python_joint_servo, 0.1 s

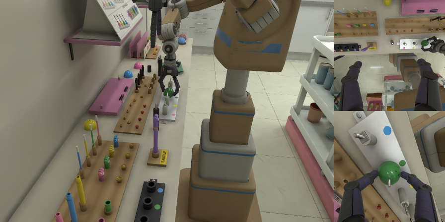R joints 72 3 -106 84 -71 -17 21, 317 -79 45, 0 0 -100, -87 50 0, 51, tips 0 -34 146, 0 34 147. L joints 135 29 -107 110 -83 38 -102, 342 226 409, 0 0 -100, 0 -100 0, 126, tips 0 75 146, 0 -74 147. Torso joints 625. Base. Camera 209 1150 677, 8 -85 -52, -99 -11 3
right.servo_j([1.253, 0.045, -1.856, 1.462, -1.240, -0.291, 0.367])
right.gripper.move(0.051)
right.move_thumb(0.000, -0.034, 0.146)
right.move_index(0.000, 0.034, 0.147)
left.servo_j([2.362, 0.514, -1.865, 1.928, -1.447, 0.671, -1.787])
left.gripper.move(0.126)
left.move_thumb(0.000, 0.075, 0.146)
left.move_index(0.000, -0.074, 0.147)
torso.move(0.625)
base.move(0.000, 0.000, 0.000)

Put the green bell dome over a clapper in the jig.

right.servo_j([1.252, 0.045, -1.856, 1.462, -1.239, -0.291, 0.366])
right.gripper.move(0.033)
right.move_thumb(0.000, -0.023, 0.143)
right.move_index(0.000, 0.018, 0.143)
